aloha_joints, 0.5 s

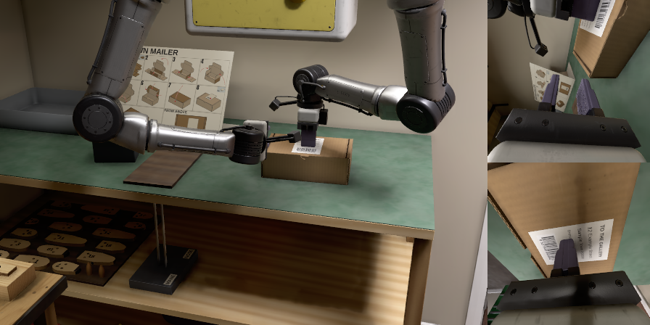R joints 23 15 -64 98 -153 94 150, 352 -15 928, 0 0 -100, 100 6 0, 0. L joints -22 24 -60 110 -89 -66 6, 226 84 979, 97 6 -22, -22 -1 -98, 33. Torso joints 741. Base. Camera -1067 -268 1468, 88 27 -39, 29 -96 -1
[-0.380, 0.410, -1.049, 1.928, -1.550, -1.150, 0.098, 0.35, 0.396, 0.257, -1.115, 1.704, -2.670, 1.648, 2.621, 0.00, 0.741, 0.000, 0.000, 0.000]

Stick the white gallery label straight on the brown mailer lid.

[-0.425, 0.551, -1.002, 2.034, -1.522, -1.145, 0.135, 0.53, 0.354, 0.281, -1.131, 1.799, -2.695, 1.687, 2.666, 0.00, 0.741, 0.000, 0.000, 0.000]
